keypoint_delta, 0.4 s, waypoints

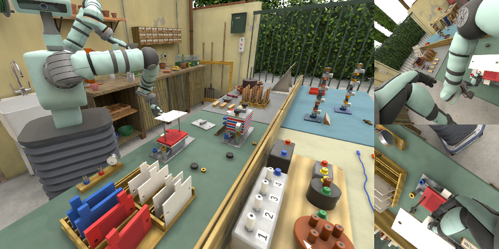R -148 351 863, 66 2 -75, -2 100 1, 0, tips 13 33 104, 19 45 105, 4 45 106. L -321 85 927, -2 100 1, -86 -1 -52, 81, tips 13 10 103, 18 -89 104, 3 -90 105. Base. Camera 537, -1 44 90, 100 3 0

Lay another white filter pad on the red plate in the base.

R498497498502520503501519506t500510497i499495498m500496498 L500500499501500500501500500 B500500500
